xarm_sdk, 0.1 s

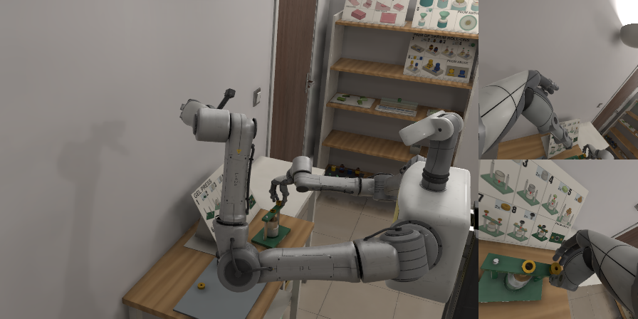R 629 -516 158, -2 -1 -100, 86 -51 -1, 29, tips 15 28 134, 26 74 135, 6 72 134, -11 47 60. L 650 108 768, -4 -89 -45, -98 13 -16, 104, tips 9 10 133, 25 -112 135, 7 -113 135, -11 -113 131. Base. Camera 102 1242 1252, 34 -83 -44, -92 -39 3
right.set_servo_cartesian([629.0, -516.4, 158.1, -179.4, 0.9, 59.5])
right.set_gripper_position(240)
right.move_thumb(14.8, 27.6, 134.1)
right.move_index(25.7, 73.8, 135.3)
right.move_middle(6.4, 72.3, 134.1)
right.move_ring(-10.7, 46.7, 60.3)
left.set_servo_cartesian([650.5, 108.3, 767.7, -160.9, -61.5, -114.3])
left.set_gripper_position(850)
left.move_thumb(8.8, 9.9, 133.1)
left.move_index(24.9, -112.5, 134.8)
left.move_middle(6.5, -112.6, 135.3)
left.move_ring(-11.4, -113.3, 131.3)
base.move(0.0, 0.0, 0.0)

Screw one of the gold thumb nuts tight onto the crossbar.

right.set_servo_cartesian([629.0, -516.9, 158.5, -179.7, -0.2, 88.0])
right.set_gripper_position(256)
right.move_thumb(14.3, 26.5, 134.1)
right.move_index(25.7, 74.7, 135.3)
right.move_middle(6.4, 73.9, 134.4)
right.move_ring(-10.7, 45.7, 62.3)
left.set_servo_cartesian([651.4, 108.3, 767.4, -160.9, -61.6, -114.3])
